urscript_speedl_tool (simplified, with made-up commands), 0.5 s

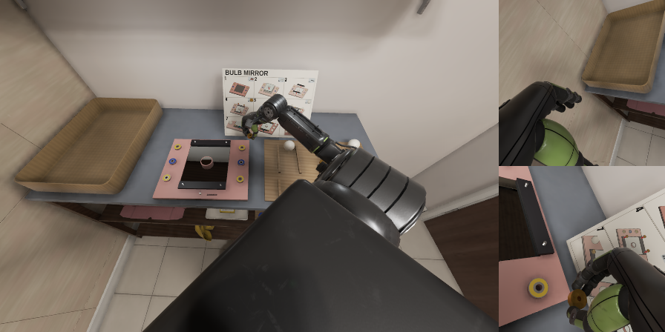R 4 537 545, 0 100 0, -68 0 74, 20, tips 15 28 124, 23 63 125, 6 64 125, -10 42 56, -22 41 51. L -488 169 40, 0 100 0, 70 0 -72, 96, tips 15 12 123, 21 -106 124, 4 -106 125, -13 -107 122, -28 -104 102. Base. Head -44 55. Camera 619, 0 82 57, 100 0 0

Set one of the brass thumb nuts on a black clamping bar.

right: speedl(in_tool([0.146, 0.155, -0.022, 0.00, 0.00, -0.75]), a=5)
right: rq_move(242)
right: set_thumb([0.000, 0.002, -0.001])
right: set_index([0.000, 0.000, 0.000])
right: set_middle([0.000, -0.002, -0.002])
right: set_ring([0.000, 0.000, 0.000])
right: set_little([0.000, 0.000, 0.000])
left: speedl(in_tool([0.000, 0.000, 0.000, 0.00, 0.00, 0.00]), a=5)
left: rq_move(0)
left: set_thumb([0.000, 0.000, 0.000])
left: set_index([0.000, 0.000, 0.000])
left: set_middle([0.000, 0.000, 0.000])
left: set_ring([0.000, 0.000, 0.000])
left: set_little([0.000, 0.000, 0.000])
set_base([0.000, 0.000, 0.000])
set_head([0.00, 0.00])
